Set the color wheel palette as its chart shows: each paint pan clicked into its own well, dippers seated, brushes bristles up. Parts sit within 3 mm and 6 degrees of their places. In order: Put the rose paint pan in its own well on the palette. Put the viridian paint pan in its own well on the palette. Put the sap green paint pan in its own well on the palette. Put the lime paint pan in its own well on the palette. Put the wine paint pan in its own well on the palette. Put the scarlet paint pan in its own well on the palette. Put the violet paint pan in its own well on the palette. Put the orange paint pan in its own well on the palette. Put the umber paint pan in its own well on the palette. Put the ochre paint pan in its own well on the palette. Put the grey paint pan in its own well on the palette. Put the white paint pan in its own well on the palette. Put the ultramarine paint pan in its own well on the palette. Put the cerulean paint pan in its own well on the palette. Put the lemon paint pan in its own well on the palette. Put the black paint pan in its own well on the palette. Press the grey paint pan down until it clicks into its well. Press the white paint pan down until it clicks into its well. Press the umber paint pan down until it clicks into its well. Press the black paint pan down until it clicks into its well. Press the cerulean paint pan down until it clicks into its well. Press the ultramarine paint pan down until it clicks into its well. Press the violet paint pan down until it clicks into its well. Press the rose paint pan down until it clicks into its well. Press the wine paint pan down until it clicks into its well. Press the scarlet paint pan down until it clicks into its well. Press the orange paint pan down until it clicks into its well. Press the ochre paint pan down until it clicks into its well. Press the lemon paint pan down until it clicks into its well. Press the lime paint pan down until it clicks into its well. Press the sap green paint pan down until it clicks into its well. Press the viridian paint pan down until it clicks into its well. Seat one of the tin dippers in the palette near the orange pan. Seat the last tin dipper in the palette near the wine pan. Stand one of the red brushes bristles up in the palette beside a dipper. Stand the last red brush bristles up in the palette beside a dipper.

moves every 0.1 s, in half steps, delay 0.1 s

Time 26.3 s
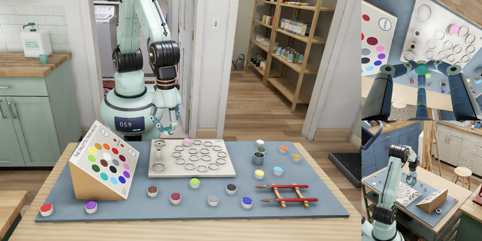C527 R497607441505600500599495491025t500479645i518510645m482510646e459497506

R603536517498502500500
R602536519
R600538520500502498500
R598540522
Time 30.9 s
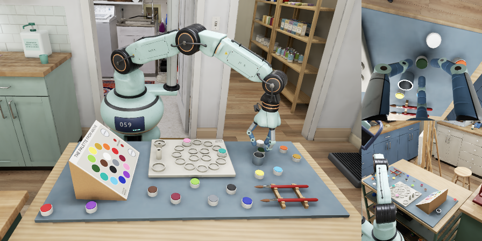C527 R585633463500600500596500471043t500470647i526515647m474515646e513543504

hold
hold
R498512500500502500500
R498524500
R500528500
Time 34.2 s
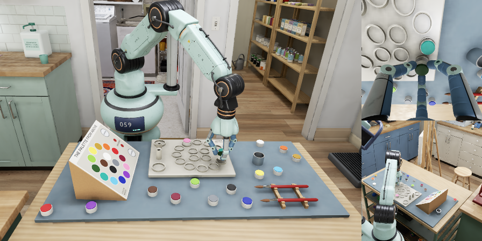C527 R542631441500600500589500455026t500479646i519510646m482510646e489522493

R500518500
R500510500
R500506500t500506498i493495497m506496497
Rt500502499i497498499m502499499
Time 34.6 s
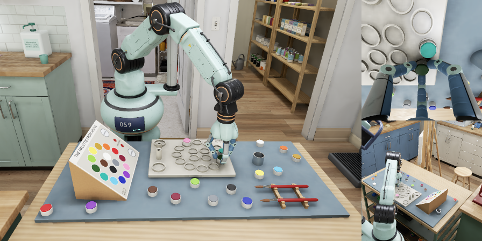C527 R542634441500600500589500455026t500479646i519510646m482510646e490524492

Rt500499500i501501500m499501500
Rt500497500i503502500m497502500
Rt500496500i504502500m496502500
hold
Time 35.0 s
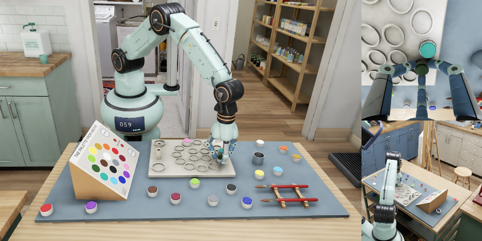C527 R542635441500600500589500455030t500477646i521511646m480512646e490524492

Rt500497500i502501500
Rt500498500i501501500m498501500
Rt500498500i501501500
Ri501501500
Rm499501501
hold
Ri500501500
R500498500t500498500i502502500m498501500
R498484498
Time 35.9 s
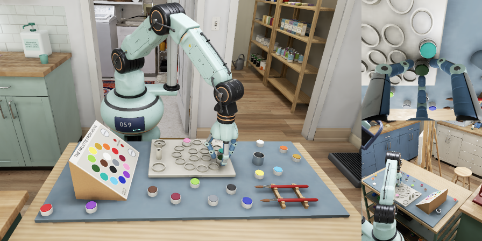C527 R542635441500600500589500455039t500472646i524513646m476514647e490524492

R495470495500502500500
R482454481500506500500
R469448465500508500500
R453460447500508500500
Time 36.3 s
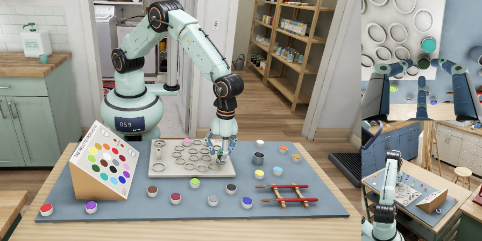C527 R540629439500600499588499453043t500471646i526515646m474515647e488521493

R441482433502510500500
R438502428500510500500
R437516430500510502500
R444528437500510502500
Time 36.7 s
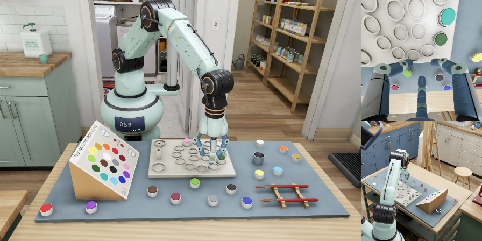C527 R530623428501600500585500447044t500471646i526515646m474515647e481522488

R449534444500510500500
R465532461498508500500
R481528477498506500500
R493518493
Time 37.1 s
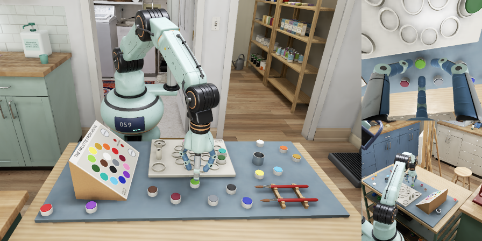C527 R519629415500600500581500441044t500471646i526515646m474515647e478528481

R498508500
R500500500
hold
hold
R502512500
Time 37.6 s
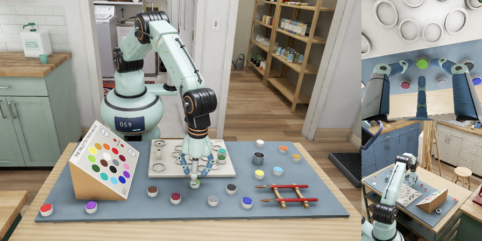C527 R517632413500600500580500440044t500471646i526515646m474515647e478530480

R500526500
R500528500
R500522502t500505500i495497500m505497500
R500514502t500511500i490494500m510494500
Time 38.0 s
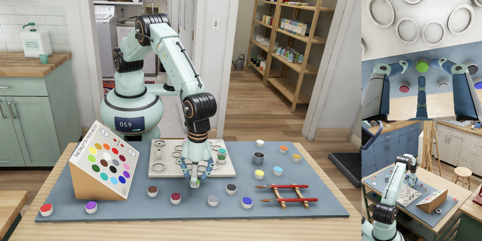C527 R517636413500600500580500440044t500471646i526515646m474515647e478532479

R500506500i490494500
Rt500502499i496498498m505497498
Rt500505497i491495495m509495495
Rt500511495i485492492m515492492
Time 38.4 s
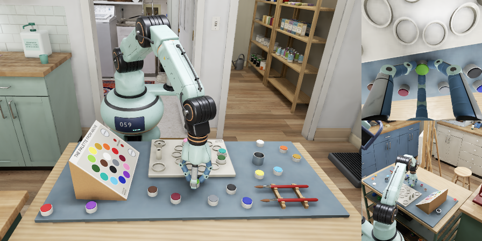C527 R517638413500600500580500440028t500479646i520511647m481511647e479533478

Rt500512495m515492492
R500498500
R505482505500502500500t500510496
R512466514500508500500m514492493
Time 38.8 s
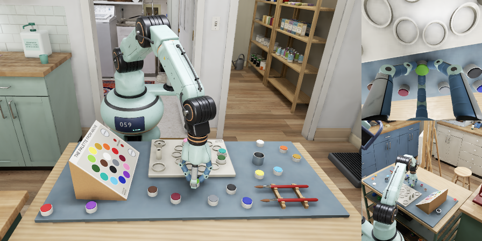C527 R517638413500600500580500440025t500480645i519510645m482510646e479533478

R531454537500520500500
R550452558500530500500
R562462572500534500500
R562480574502534500500
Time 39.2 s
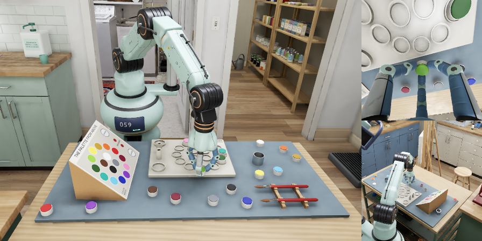C527 R524629420500600499571499429025t500480645i519510645m482510646e480525484

R547500555502526500500
R532514533500516500500
R514514514500508498500
R503508505
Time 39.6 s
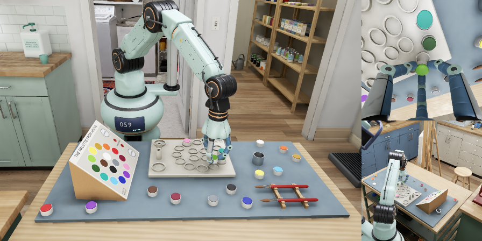C527 R534628433499600499556500417025t500480645i519510645m482510646e485522490

hold
hold
hold
R500512500
